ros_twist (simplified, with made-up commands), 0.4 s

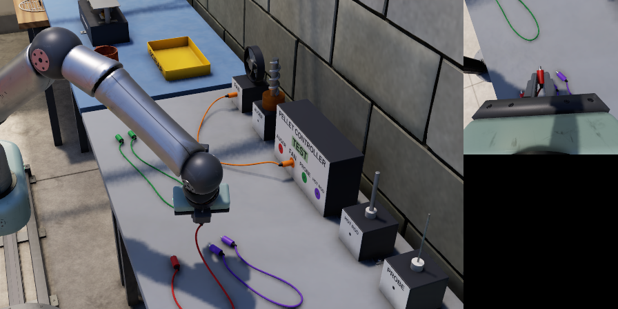R 487 -350 88, 13 48 -87, 97 -26 0, 13. Base. Camera 186 -1316 925, 30 78 -56, 93 -35 1

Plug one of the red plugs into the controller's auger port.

twist: {linear: {x: 0.167, y: 0.217, z: 0.009}, angular: {x: -0.01, y: 0.01, z: -1.05}}
gripper: {position: 0.000}
cmd_vel: {linear: {x: 0.000, y: 0.000}, angular: {z: 0.000}}
